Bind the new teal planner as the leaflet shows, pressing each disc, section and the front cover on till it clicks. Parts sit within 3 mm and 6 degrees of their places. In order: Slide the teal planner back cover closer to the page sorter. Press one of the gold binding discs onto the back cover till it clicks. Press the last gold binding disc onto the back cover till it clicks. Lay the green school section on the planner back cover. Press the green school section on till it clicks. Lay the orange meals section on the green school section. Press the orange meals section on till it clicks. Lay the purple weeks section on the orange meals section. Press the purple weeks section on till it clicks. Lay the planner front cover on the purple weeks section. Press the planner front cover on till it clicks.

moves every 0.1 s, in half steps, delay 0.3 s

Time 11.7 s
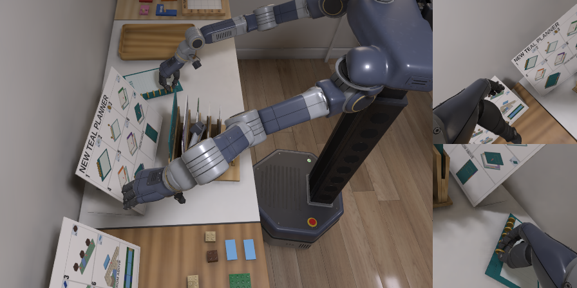C556 R464762502500600500407500463002t515539625i523556625m506555625r490540566l479539559e559704543 L472683336500600500599500487096t515512623i521394624m504394625r487393622l472396602e527677382

Rm500487493r500500497l501501498
R515502498r500500497l500500498
R528502496r500500497l500500498
R542502493
R552502492i497487494r500501497l500501498
R557502491
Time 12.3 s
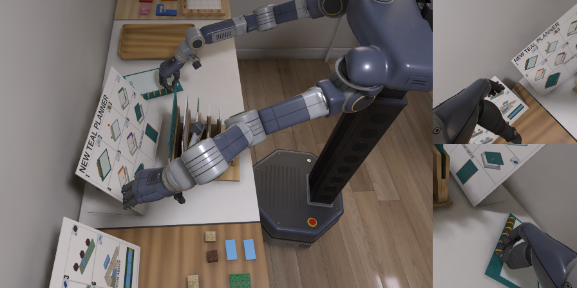C556 R464762501500600500407500463000t515540624i523553625m506553625r490540561l479540555e560705543 L472683336500600500599500487096t515512623i521394624m504394625r487393622l472396602e527677382

R560502490
R560502490r500501499l500501499e539520512
R560502490e540518511
R560502490e542522504
R562502491r499501499l500501499e544524501
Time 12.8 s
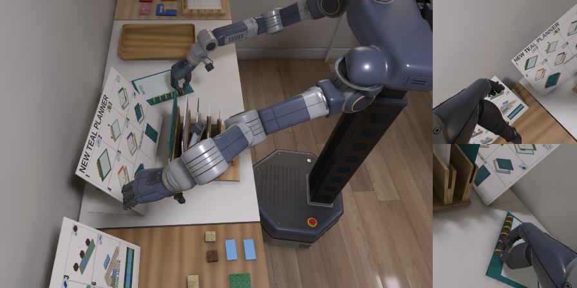C556 R477762499499600500407499463000t516540624i523553625m508554625r490541557l479540552e570711547 L472683336500600500599500487096t515512623i521394624m504394625r487393622l472396602e527677382

R562504491e545522499
R561504488e544522497
R561504488e545522495
R562504491e547522492
R562504491e548520490
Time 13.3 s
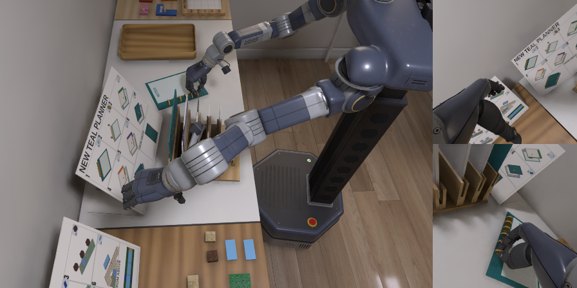C556 R491762496499600500407499463000t516540624i523553625m508554625r490542556l478542551e583718548 L472683336500600500599500487096t515512623i521394624m504394625r487393622l472396602e527677382

R560504490e549518488
R555504491e545514488
R549506493e538510491
R541506495e530508493
R533506497e522506495
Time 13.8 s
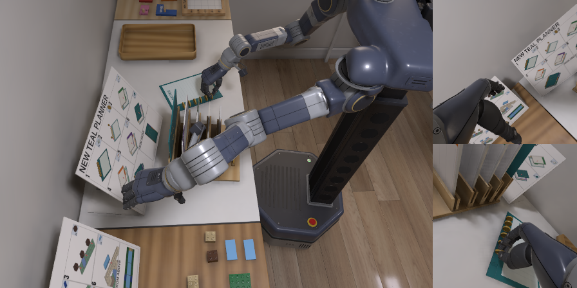C556 R508762493499600500407499463000t516540624i523553625m508554625r490542556l478542551e597724545 L472683336500600500599500487096t515512623i521394624m504394625r487393622l472396602e527677382

R520506498t504529485m497485492r500501500e511502497
Re503500499
hold
hold
Rt502523490i498490496m497488494
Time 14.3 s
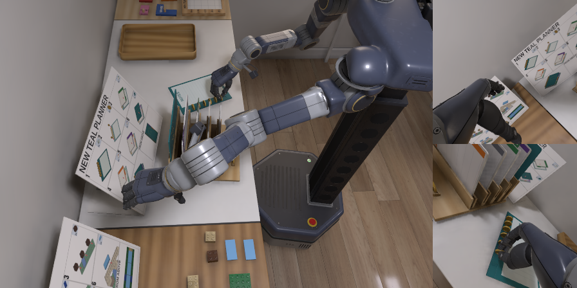C556 R516762491499600500407499463000t516540624i523553625m508554625r490542556l478542551e605726544 L472683336500600500599500487096t515512623i521394624m504394625r487393622l472396602e527677382

Rt501508497i499497499m499496498
Rt500499500i500501500m500501500
Rt500498500i500502500m500502500
Rt500497500i500503500m500504500
Rt500496500i500504500m501505500
Rt499496500i500505500m500507500r500499502l501498502
Rm498508501r500498506l500499503
Rr500499504l501498506
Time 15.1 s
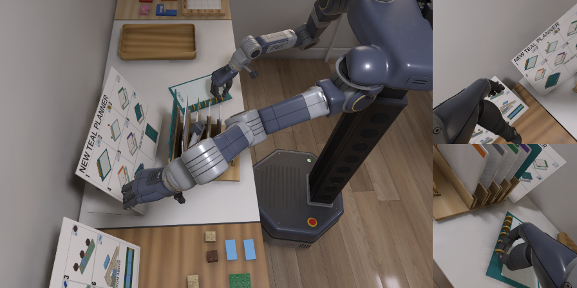C556 R516762491499600500407499463003t517537624i524555625m509555624r490543556l478542551e605725544 L472683336500600500599500487096t515512623i521394624m504394625r487393622l472396602e527677382

R503504502501502498500m498506502r500499503l500499503
R505504503t499500500m498506502r500500502
Rm498504502l500500502
R504500500m499502502r500500502
R504492500r500500502
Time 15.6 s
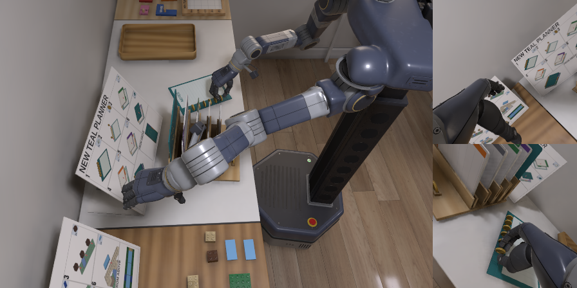C556 R517763491499600500407499464012t516533624i524560625m506560624r490541561l478540556e606726543 L472683336500600500599500487096t515512623i521394624m504394625r487393622l472396602e527677382

R504484500m500500501r500500502l501500502
R502472501m501497499r500500502
R502464501
R502468501m501497499r500499501l500499501
R501478503
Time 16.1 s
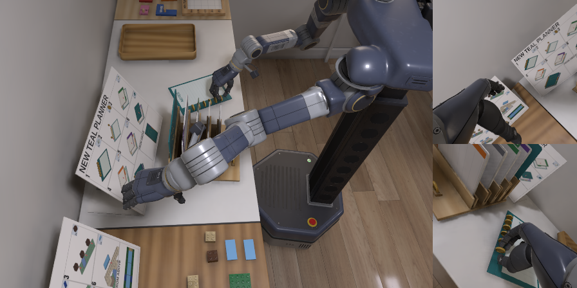C556 R517762491500600500407500464014t515533624i524561625m505564627r490541564l478540558e606725543 L472683336500600500599500487096t515512623i521394624m504394625r487393622l472396602e527677382

R503488502
hold
hold
R502500501
R502498501
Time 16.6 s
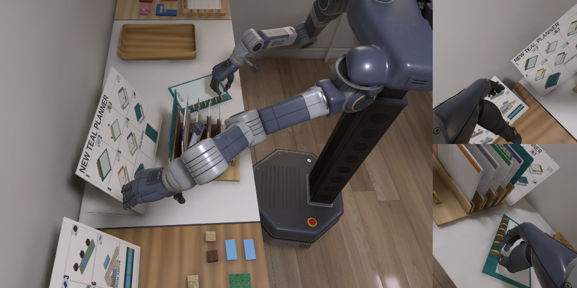C556 R517755491500600500407500464012t515533624i524561625m506561626r490540566l478539560e603725544 L472683336500600500599500487096t515512623i521394624m504394625r487393622l472396602e527677382

R501490503
R499482502
R500486500
hold
hold
hold
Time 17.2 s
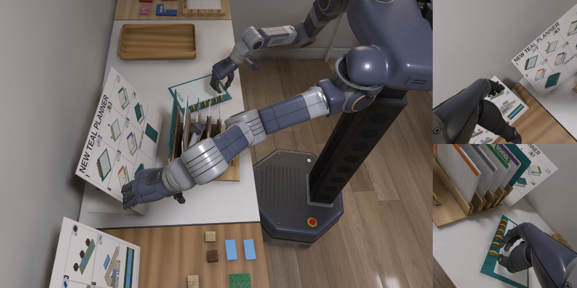C556 R517752491500600500407500464012t515533624i524561625m506561626r490540566l478539560e602725545 L472683336500600500599500487096t515512623i521394624m504394625r487393622l472396602e527677382

Rt500499501i500502501m500499499
Rt500489502i499513503m500493494
Rt500474503i499529503m499482476
Rt500462499i496537499m500483460
Rt500466496i493530495m500492460
Rm501500477
Ri495507497m501501492
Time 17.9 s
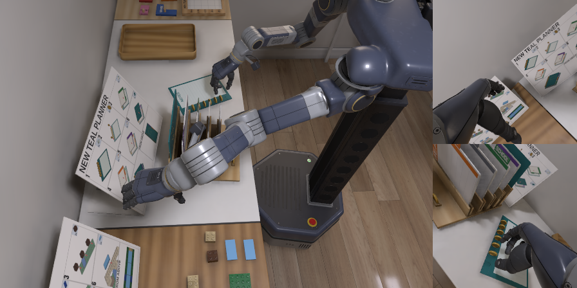C556 R517752491500600500407500464034t515515627i523583629m505546609r490540566l478539560e602725545 L472683336500600500599500487096t515512623i521394624m504394625r487393622l472396602e527677382

Rm501501496
Rm500501497
hold
hold
hold
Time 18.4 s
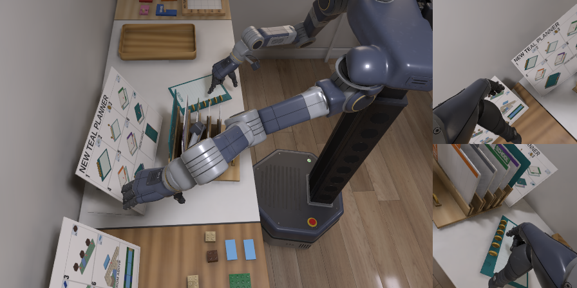C556 R517752491500600500407500464069t515488623i515602625m506543575r490540566l478539560e602725545 L472683336500600500599500487096t515512623i521394624m504394625r487393622l472396602e527677382

hold
R506496483499504502500t500511502i500494501
R510492464498508503500t500517502i500488501
R514490455500510504500t500515501
R514490455501512503500t500511500e487512471
R514490455501512503500t500510500i500494499e486512473
R513492456500512504500t500513500i500491500e488512469
